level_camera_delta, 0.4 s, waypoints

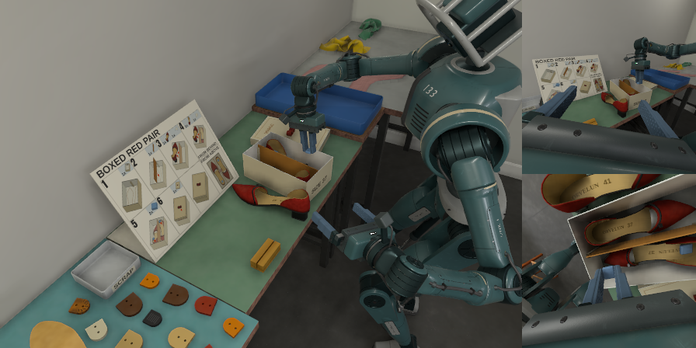R 133 784 1060, 11 98 -18, -75 20 64, 20. L 155 661 643, -48 7 87, 86 24 45, 110. Base. Camera 924, -2 64 77, 100 3 0

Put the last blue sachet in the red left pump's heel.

R453510457498498492499 L500500500 B500500500
